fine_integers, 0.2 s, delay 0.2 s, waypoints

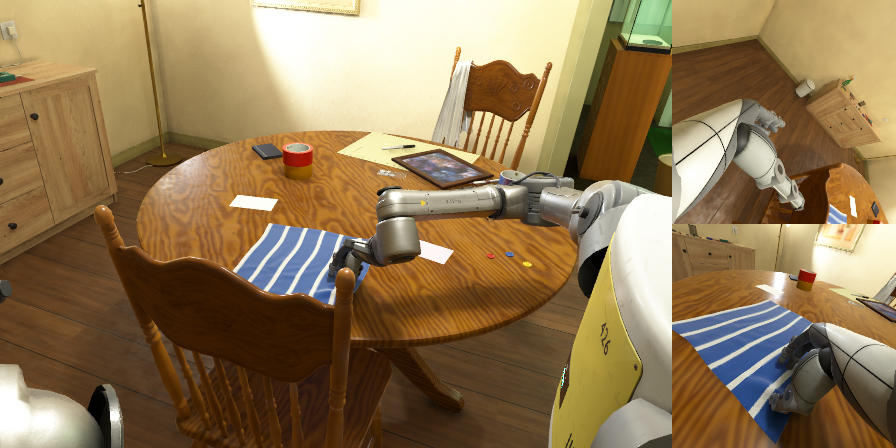R 548 -430 19, 37 13 -92, 48 -87 7, 47, tips 13 17 134, 25 81 135, 6 80 135, -11 44 71. L 570 310 465, 37 -86 -35, -75 -49 43, 104, tips 9 10 133, 25 -112 135, 7 -113 135, -11 -113 131. Camera 240 431 680, 30 -82 -49, -93 -37 4
54773,-43039,1938,-29430,-7811,-6141,4722,1306,1687,13389,2536,8070,13541,639,7990,13534,-1078,4360,7114,57002,31005,46518,19349,-6956,9734,10370,877,988,13310,2492,-11247,13484,651,-11255,13531,-1136,-11322,13129

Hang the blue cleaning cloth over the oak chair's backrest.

55056,-43803,1738,-29454,-7768,-6267,3278,1432,2349,13393,2535,7229,13541,637,7148,13534,-1076,4359,7136,57055,30911,46531,19323,-7100,9651,10370,877,987,13311,2493,-11248,13484,651,-11252,13532,-1136,-11322,13129
